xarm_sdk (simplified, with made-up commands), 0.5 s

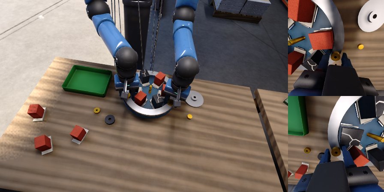R 459 -52 98, 0 0 -100, -12 99 0, 40. L 495 150 98, 0 0 -100, 44 90 0, 40. Base. Camera 837 -37 673, -54 9 -83, 4 100 8
right.set_servo_cartesian([459.0, -52.0, 98.4, -179.8, 0.0, -173.3])
right.set_gripper_position(364)
left.set_servo_cartesian([494.7, 150.1, 97.7, -179.8, 0.1, 154.2])
left.set_gripper_position(364)
base.move(0.0, 0.0, 0.0)

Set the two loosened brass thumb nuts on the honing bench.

right.set_servo_cartesian([458.3, -52.9, 97.7, -179.8, 0.0, -240.4])
left.set_servo_cartesian([494.7, 149.0, 97.3, -180.1, -0.2, 87.0])
base.move(-0.1, -0.1, 0.0)
